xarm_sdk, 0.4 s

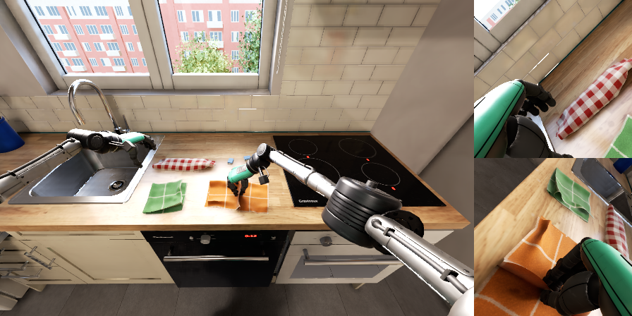R 561 -2 166, 0 0 -100, 5 100 0, 3, tips 14 33 126, 21 52 126, 4 51 126, -12 55 121, -28 51 110. L 621 346 309, 23 -6 -97, -94 24 -24, 73, tips 15 -3 125, 21 -90 125, 4 -91 126, -13 -91 122, -28 -93 108. Base. Head 0 39. Camera 87 0 734, 78 0 -63, 0 -100 0
right.set_servo_cartesian([561.0, -2.0, 166.0, -179.8, 0.2, 176.9])
right.set_gripper_position(29)
right.move_thumb(14.2, 33.0, 125.5)
right.move_index(21.1, 51.5, 126.0)
right.move_middle(3.7, 50.9, 126.0)
right.move_ring(-12.1, 55.3, 121.3)
right.move_little(-27.9, 51.1, 109.7)
left.set_servo_cartesian([620.9, 345.8, 309.1, -166.3, 0.0, -104.5])
left.set_gripper_position(642)
left.move_thumb(15.0, -2.9, 124.6)
left.move_index(21.1, -90.3, 125.4)
left.move_middle(4.3, -90.6, 125.7)
left.move_ring(-12.8, -91.4, 121.9)
left.move_little(-28.0, -93.0, 107.8)
base.move(0.0, 0.0, 0.0)
head.move(0.0, 38.9)

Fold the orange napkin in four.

right.set_servo_cartesian([560.5, -2.2, 161.6, -179.9, 0.1, 176.9])
right.set_gripper_position(0)
right.move_thumb(17.4, 60.9, 115.1)
right.move_index(19.3, 37.0, 120.5)
right.move_middle(4.7, 43.7, 122.2)
right.move_ring(-12.1, 46.7, 121.4)
right.move_little(-27.7, 49.4, 109.6)
left.set_servo_cartesian([622.0, 346.1, 308.3, -166.4, 0.0, -104.5])
left.set_gripper_position(640)
left.move_thumb(15.1, -3.4, 124.7)
left.move_index(21.1, -90.5, 125.4)
left.move_middle(4.4, -90.3, 125.7)
left.move_ring(-12.8, -91.2, 121.8)
left.move_little(-27.9, -93.1, 107.8)
base.move(0.1, 0.0, 0.0)
head.move(0.2, 39.0)
